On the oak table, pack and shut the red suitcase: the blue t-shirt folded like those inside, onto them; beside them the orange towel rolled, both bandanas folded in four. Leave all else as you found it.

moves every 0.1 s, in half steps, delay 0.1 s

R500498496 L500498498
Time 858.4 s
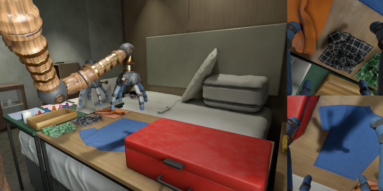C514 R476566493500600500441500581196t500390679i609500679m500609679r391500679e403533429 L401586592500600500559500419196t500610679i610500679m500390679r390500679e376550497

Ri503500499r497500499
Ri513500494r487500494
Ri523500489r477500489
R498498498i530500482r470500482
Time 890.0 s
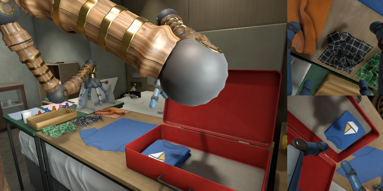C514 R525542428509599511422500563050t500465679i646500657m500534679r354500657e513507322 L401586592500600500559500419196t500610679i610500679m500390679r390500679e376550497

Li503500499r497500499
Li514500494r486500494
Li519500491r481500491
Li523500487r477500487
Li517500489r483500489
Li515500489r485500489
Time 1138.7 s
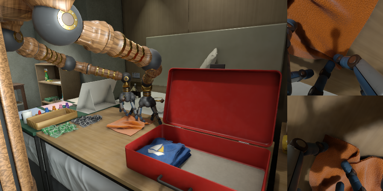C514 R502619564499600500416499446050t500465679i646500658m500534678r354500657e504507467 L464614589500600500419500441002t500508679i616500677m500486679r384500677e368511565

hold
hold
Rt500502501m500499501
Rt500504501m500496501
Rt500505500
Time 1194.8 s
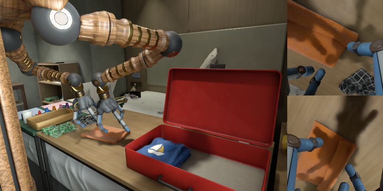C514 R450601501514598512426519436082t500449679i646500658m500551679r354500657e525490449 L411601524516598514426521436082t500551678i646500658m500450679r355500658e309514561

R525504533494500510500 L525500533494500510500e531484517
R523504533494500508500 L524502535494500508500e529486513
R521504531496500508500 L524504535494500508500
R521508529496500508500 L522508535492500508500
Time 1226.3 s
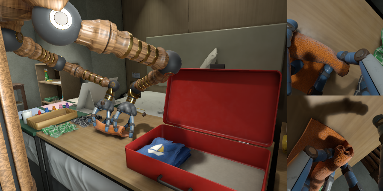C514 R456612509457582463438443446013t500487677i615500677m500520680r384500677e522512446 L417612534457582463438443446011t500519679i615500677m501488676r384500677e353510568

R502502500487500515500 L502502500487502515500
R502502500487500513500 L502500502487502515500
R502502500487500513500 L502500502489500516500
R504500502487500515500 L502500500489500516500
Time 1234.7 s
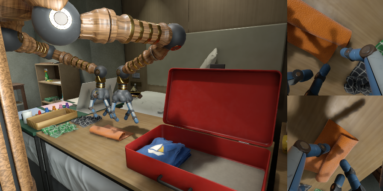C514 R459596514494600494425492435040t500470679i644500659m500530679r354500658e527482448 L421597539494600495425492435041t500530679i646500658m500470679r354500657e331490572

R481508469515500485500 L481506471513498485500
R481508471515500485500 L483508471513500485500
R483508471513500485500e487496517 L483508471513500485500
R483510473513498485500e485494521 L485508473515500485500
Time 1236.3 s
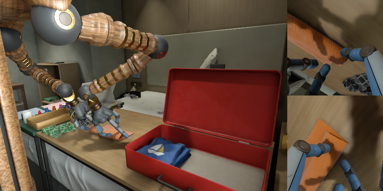C514 R449609497537587532434549443040t500470679i644500659m500530679r354500658e511495465 L411609522537587532434549443041t500530679i646500658m500470679r354500657e305517558

R506528502 L504528504e504508498
R504522502 L504522504e504506498
R502514502 L502516502e502504500
R502508500 L500508500e502502500
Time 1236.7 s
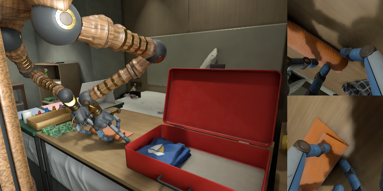C514 R450615498538587533435550443040t500470679i644500659m500530679r354500658e510498465 L411615524537587533434549443041t500530679i646500658m500470679r354500657e306519557

R500502498 Le502500500
hold
hold
Rt500503500i502500498m500497500 Lt500497500m500503500
Rt500505500m500495500 Lt500495500m500505500
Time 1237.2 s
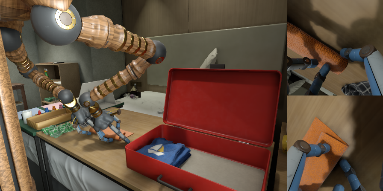C514 R450616498538587533435550443039t500471679i644500660m500529679r354500658e510499465 L411616524537587533434549443039t500529679i646500658m500470679r354500657e306520557

Rt500505500m500495500 Lt500495500m500505500
Rt500505500m500495500 Lt500495500m500505500
Rt500505500m500495500 Lt500495500m500505500
Rt500505500m500495500 Lt500495500m500505500
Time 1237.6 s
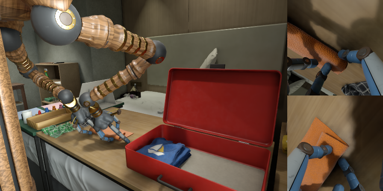C514 R450616498538587533435550443026t500478679i643500660m500523679r354500658e510499464 L411616524537587533434549443026t500522679i646500658m500476679r354500657e306520557

Rt500505500m500494500 Lt500495500m500506500
Rt500505500m500494500 Lt500495500m500506500
Rt500506500m500494500 Lt500495500m500506500
Rt500506499m500494499 Lt500494500m500507499
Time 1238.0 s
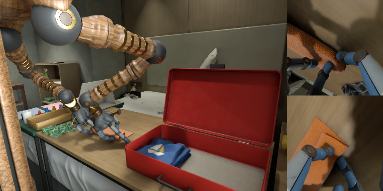C514 R450616498538587533435550443013t500484679i643500660m500517680r354500658e510499464 L411616524537587533434549443014t500516679i646500658m500482680r354500657e306520557

Rt500506499m500493499 Lt500494500m500507499
Rt500506499m500494499 Lt500494499m500507499
Rt500505500m500494499 Lt500493499m500508499
Rt500506500m500493499 Lt500493499m500509498
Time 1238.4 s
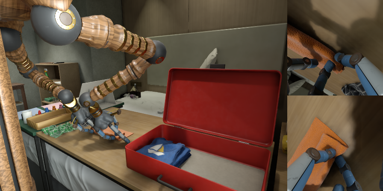C514 R450616498538587533435550443005t500489680i643500660m500513680r354500658e510499465 L411616524537587533434549443006t500511680i646500658m500485681r354500657e306520557

Rt500507499m500494499 Lt500495498m500508496
Rt500507496m500490495 Lt500489494i496500503m500517491r504500503
Rt500513493i499500500m500481490r503500503 Lt500484491i492500506m500524486r507500506
Rt500517490i495500504m500475485r507500506 Lt500483490i492500506m500526484r508500506
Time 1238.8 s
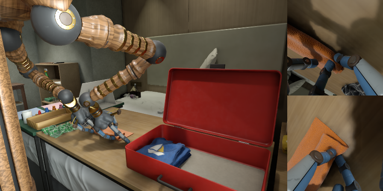C514 R450616498538587533435550443003t500490681i642500661m500512681r355500658e510499465 L411616524537587533434549443003t500509680i642500661m500487682r358500660e306520557

Rt500518490i493500506m500475485r509500508 Li492500506m500526485r508500506
R502500500i494500504r508500506 L502500498i492500506r508500506
R504502500i495500503r509500507 L504500500i492500505r508500505
R504502500i495500503r506500504 L504502502i492500505r508500505
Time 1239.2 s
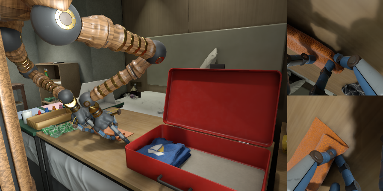C514 R450616499538587533435550443002t500491681i632500669m500512681r368500669e510499464 L412616524537587533434549443002t500509680i632500668m500487682r368500668e306520557

R504502500i492500505 Li492500505r508500505
R504502500i492500505r501500501 L504500500i492500504r508500505
R504502500i493500504 L504500500i492500504r509500505
R504502500 L504502500i493500504r508500504
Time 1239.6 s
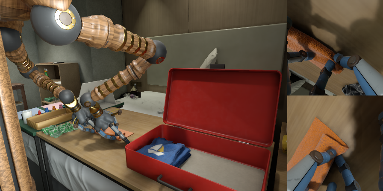C514 R451617499537587533435550443002t500491681i624500674m500512681r371500671e510498464 L412617525537587533434549443002t500509680i622500673m500487682r378500674e306520557

R504502502i497500501 L504502500r506500503
R504502502i497500501 L504502502i496500502r504500502
R506502502i497500501 L504500502
R506504500i496500502 L504500502i498500501
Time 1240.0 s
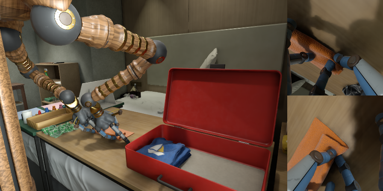C514 R451617500537587533435550443002t500491681i619500676m500512681r371500671e510498464 L413617525537587533434549443002t500509680i616500677m500487682r384500677e307520557

R504504500i496500502 L504502502
R504504502i497500501 L504502500
R506504502 L504502500
R506504502 L504502502
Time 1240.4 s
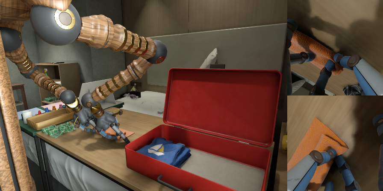C514 R452617500537587533435550443002t500491681i615500677m500512681r370500671e511498464 L414617526537587533434550443002t500509680i616500677m500487682r384500677e307520557

R506506502 L504502502
L502502500
hold
hold
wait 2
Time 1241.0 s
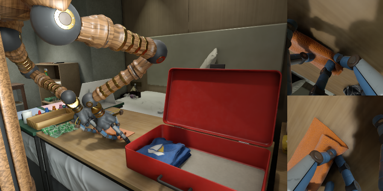C514 R452617501537587533435550443002t500491681i615500677m500512681r370500671e511498464 L414618527537587533434550443002t500509680i616500677m500487682r384500677e307520557

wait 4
R504502498498500500500 L502498498
R506500498 L502494498498500502500
R508496500496502504500 L504490500496500504500e515484513
R508490500494502506500e512478495 L506488500496500506500e519478517
R508486502492500506500 L506484502494500508500
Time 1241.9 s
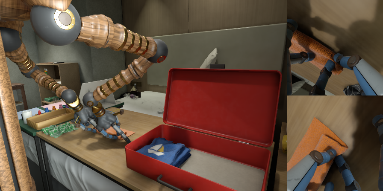C514 R453616501536588531433547442002t500491681i615500677m500512681r370500671e513495463 L415616527536588531434547442002t500509680i616500677m500487682r384500677e310518560

R508484502492500508500 L506482502492500510500
R508484504492500510500 L508482504492500510500
R508484504491500512500 L508482506491500512500
R510482506489500512500 L508482506491500512500
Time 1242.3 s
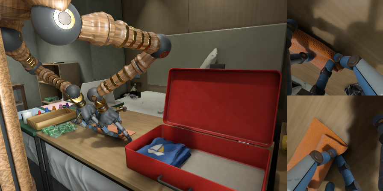C514 R455614502530592525431540440002t500491681i615500677m500512682r370500671e517490460 L416613528530592526431539440002t500509680i616500677m500487682r384500677e314512563

R510482508489500512500 L508482506489500512500
R508484508489500512500 L508484508489500512500
R508484510489500514500 L508486510489500512500
R510486510489502514500 L507486512489500514500
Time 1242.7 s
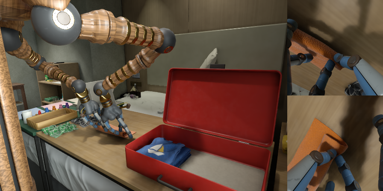C514 R456610504522596518428528437002t500491681i615500677m500512682r370500671e521485456 L417610530521596518428528437002t500509681i616500677m500488682r384500677e319505567

R508488510489500514500 L510486510489500514500e535464518
R509490512489500514500 L509490512489500514500e535466516
R509490512489500514500e508484490 L510492510489500514500e536474512
R509490512489500514500 L509490512489500514500e532478509
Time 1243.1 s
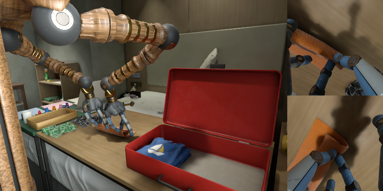C514 R458608507512599509425516435002t500492681i615500677m500513682r370500671e523481454 L419608533512599510426516435002t500509681i616500677m500488681r384500677e326498570

R510492510489500514500 L507492512489500514500e530478509
R510492510489500514500 L509492512489500512500e532480507
R511492513489500514500 L511492513489500514500
R511494513489500514500 L511494513489500514500
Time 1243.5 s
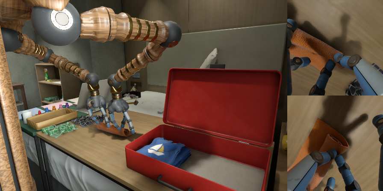C514 R459606510502600501425503434002t500492680i615500677m500513682r370500671e525480451 L421606536502600502425503434002t500510681i616500677m500488681r384500677e333493572

R509496512489500512500 L509494512489500514500
R508496510491500512500e502510496 L508496510489500512500
R508496508491500512500 L508496510492500510500
R508498506494502508500 L506498506494500508500
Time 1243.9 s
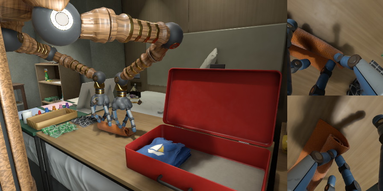C514 R461606513493600493425491434002t500492680i615500677m500513682r370500671e526482450 L422605538493600494425491435002t500510681i616500677m500489681r384500677e337492572

R504500504496502506500 L504498502496500506500
R502498500 L502498500
hold
L500498498
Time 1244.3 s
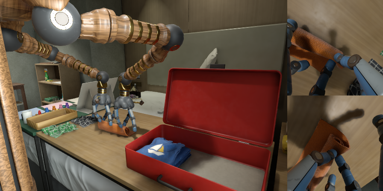C514 R462606514489599490425486435002t500492680i615500677m500513682r370500671e526484450 L423605539490599491425486435002t500510681i616500677m500489681r384500677e339493572

hold
hold
R502500500498500502500 L502498500498500502500
R506500502496500504500 L504498502496500504500
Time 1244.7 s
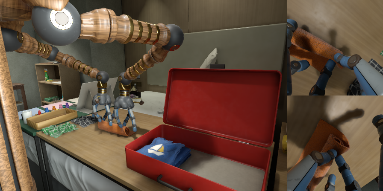C514 R462606514489599490425485436002t500492680i615500677m500513682r370500671e526484450 L423605539489599490425486435002t500510681i616500677m500489681r384500677e339493572

R508500504496498506500 L508500506494500508500
R510500508494500510500 L510502508494500510500
R512500511489500512500 L512502511491500512500e540502500
R514500511489500514500 L514502511489500514500
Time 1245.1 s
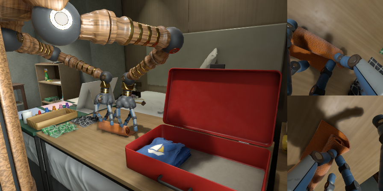C514 R464606516483597484427477436002t500492680i615500677m500513682r370500671e526488449 L425606542483597485427477436002t500510681i616500677m500489681r384500677e345493572

R512502511489500514500e492526506 L514502511489500514500
R512502511489500514500 L512502511489500514500
R510502510489500514500 L512504511489502514500
R510504510489500514500 L512504511489502514500
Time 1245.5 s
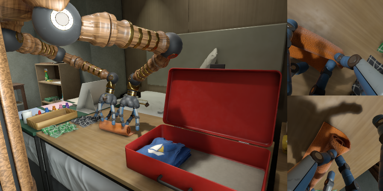C514 R466606519473593476430464439001t500492680i615500677m500513682r370500671e524494450 L427606544473593477429464439002t500510681i616500677m500489681r384500677e353496572

R510504510489500512500 L510504510489500514500
R510506510489500512500 L510504510489500514500
R509506512489500514500 L508506510489500514500
R510508510489500514500e471530523 L508508510489500514500
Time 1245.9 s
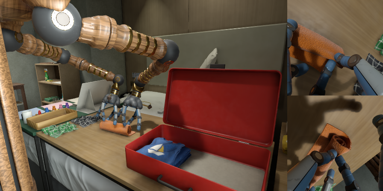C514 R468608521464587468434452442001t500493680i615500677m500513682r370500671e520501453 L429607547464588468434452443002t500511681i616500677m500490681r384500677e361500570

R508508510489500512500 L509510512489500514500
R508510510489500512500 L510510510489500514500
R508512510489500512500 L508510510489500514500
R508512510489500514500 L508510510489500514500e557524479
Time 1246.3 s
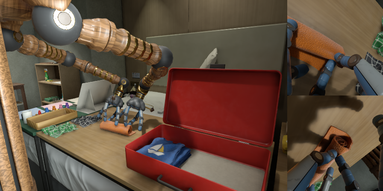C514 R469610524455581461439441447001t500493680i615500677m500514682r370500671e514507458 L431610550455580461439440448002t500511681i616500677m500490681r384500677e370505567

R508512510489500512500 L510512508491500514500e559522477
R508514508490500510500 L508512508491500512500e557528475
R506514506492500510500 L506514508492502510500e551530472
R504510504494500508500 L504512506494502508500e547526474
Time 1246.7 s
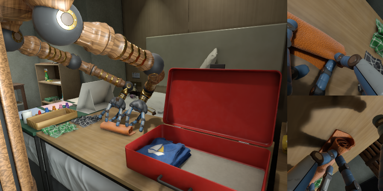C514 R471613527448573455445431452001t500493680i615500677m500514682r370500671e503514464 L433613552448572454445431453001t500511681i616500677m500490680r384500677e380509562

R502508500496500506500 L502508502498500508500e539520480
R502504498498500504500 L502504500498500506500
R500502496498500502500
hold
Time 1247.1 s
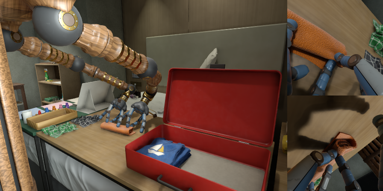C514 R471614527446570453448428454001t500493680i615500677m500514682r370500671e498517467 L433614553445569452448428455001t500511681i616500677m500490680r384500677e385512560

hold
hold
Rt500512492i503500499m500476485r499500499 Lt500484491i503500499m500519488r497500499
Rt500501496i514500493m500489491r493500494 Lt500495494i514500492m500506493r486500492
R500496496t500488500i523500486m500504496r491500493 Lt500508498i524500485m500492498r478500487
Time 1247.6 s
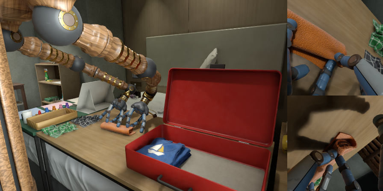C514 R471614527446570453448428454002t500492679i620500675m500513682r369500670e498517467 L433614553445569453448428455002t500511681i620500675m500490680r379500675e385512560

Rt500485500i522500486m500509497r488500490 Lt500511498i521500486m500488499
Rt500486500i516500489m500512499r489500491 Lt500512499i514500490m500487500r484500488
R498498496t500494500i509500492m500508501 Lt500506500i508500494m500492501r490500491
Rm500503501 Lt500501500i505500496m500497501r493500494
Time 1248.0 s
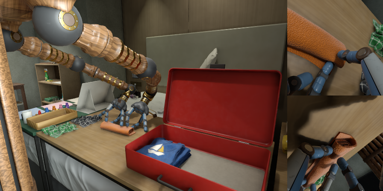C514 R471614527446570453448428454027t500477679i643500660m500523678r356500659e498517467 L433614553445569453448428455027t500524678i642500660m500477678r357500660e385512560

Ri504500497 Li504500497
Rt500501500i503500497
Ri504500496
R498496494i502500498 L498496496
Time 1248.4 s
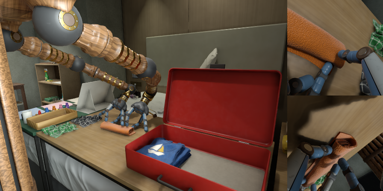C514 R471614527446570453448428454027t500477679i645500658m500523679r355500658e498517467 L433614553445569453448428455027t500523679i647500657m500477679r354500657e385512560

R498494494
hold
R498494496 L500496496502500500500
hold
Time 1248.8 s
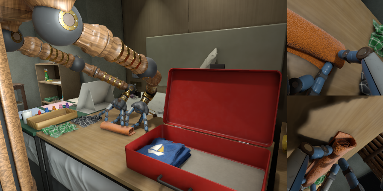C514 R471613527446570453448428454026t500477679i646500657m500523679r355500658e499517467 L433614553445569453448428454027t500523679i646500657m500477679r354500657e384511560

R498496494 L498496496
R498496494 L498496494
R498494494 L498494496
hold
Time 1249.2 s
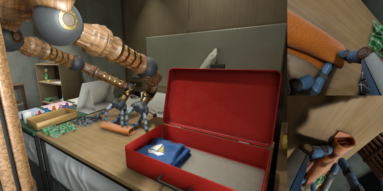C514 R471613527446570453448428454026t500477679i646500657m500523679r355500658e499516466 L433613552445570453448428454027t500523679i646500657m500477679r354500657e384511560

R500496496 L498496496
R500496496
hold
hold
L500496496500500498500
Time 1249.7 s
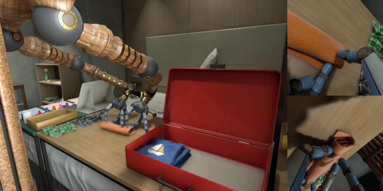C514 R471613527446570453448428454026t500477679i646500657m500523679r355500658e500516466 L433613552445570453448428454027t500523679i646500657m500477679r354500657e383511561

hold
R498496496 L498498498
hold
hold
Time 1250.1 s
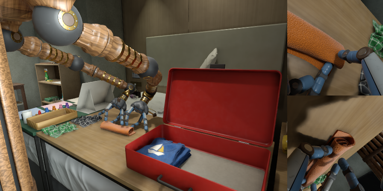C514 R471612527446570453448428454026t500477679i646500657m500523679r355500658e500516466 L433613552446570453447429454027t500523679i646500657m500477679r354500657e383511561

hold
R498498494
hold
hold
hold
